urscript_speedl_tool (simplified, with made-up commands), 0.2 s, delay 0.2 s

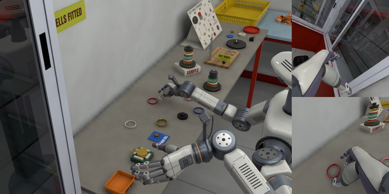R 69 1080 1680, -74 66 12, 15 -1 99, 48, tips 15 3 125, 15 90 126, 6 44 74, -9 40 66, -21 39 60. L -4 695 754, -82 32 47, 50 0 87, 96, tips 15 12 123, 21 -106 124, 4 -106 125, -13 -107 122, -28 -104 102. Base. Camera 1127, 0 54 84, 100 1 0

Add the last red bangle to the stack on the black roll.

right: speedl(in_tool([0.000, -0.003, 0.086, 0.00, 0.00, 0.00]), a=5)
right: rq_move(127)
right: set_thumb([0.000, 0.000, 0.000])
right: set_index([0.000, 0.000, 0.000])
right: set_middle([0.000, 0.000, 0.000])
right: set_ring([0.000, 0.000, 0.000])
right: set_little([0.000, 0.000, 0.000])
left: speedl(in_tool([0.000, 0.000, 0.000, 0.00, 0.00, 0.00]), a=5)
left: rq_move(0)
left: set_thumb([0.000, 0.000, 0.000])
left: set_index([0.000, 0.000, 0.000])
left: set_middle([0.000, 0.000, 0.000])
left: set_ring([0.000, 0.000, 0.000])
left: set_little([0.000, 0.000, 0.000])
set_base([0.000, 0.000, 0.00])
